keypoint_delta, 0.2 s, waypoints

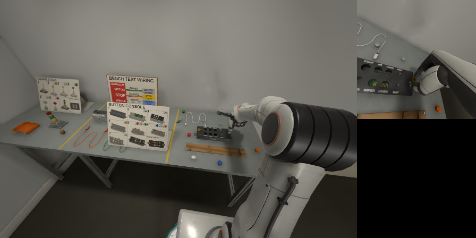R 363 632 611, 1 100 2, 46 -2 89, 6, tips 22 48 177, 22 86 178, 10 63 89, -14 60 80, -31 59 72. Base. Head 8 41. Camera 1578, 0 66 75, 100 0 0

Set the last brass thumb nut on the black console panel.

R500514502503501504498501493t501509498i501491498m500499501r500500500l501500500 B500499500 E499500
